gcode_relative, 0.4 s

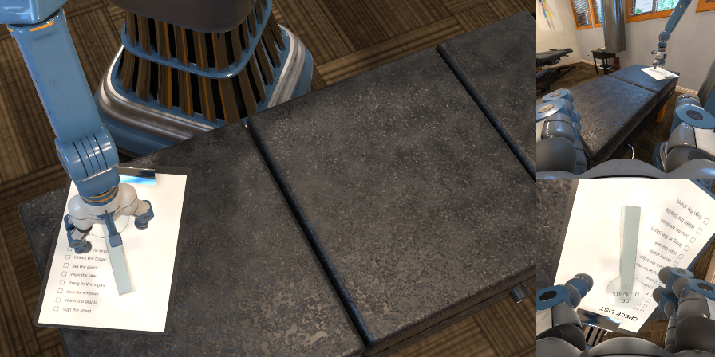R 126 -646 70, 2 -10 -100, -78 -62 5, 75, tips 0 -50 116, 15 48 117, -15 46 117. L 446 56 222, -5 -100 -7, -100 4 3, 115, tips 0 72 116, 15 -71 117, -15 -71 117. Camera 511 -1006 1108, -14 46 -88, 94 33 2

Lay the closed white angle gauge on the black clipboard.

T1 G91 G1 X-2.0 Y13.5 Z25.4 A-7.7 B-1.3 C0.3 S70.3
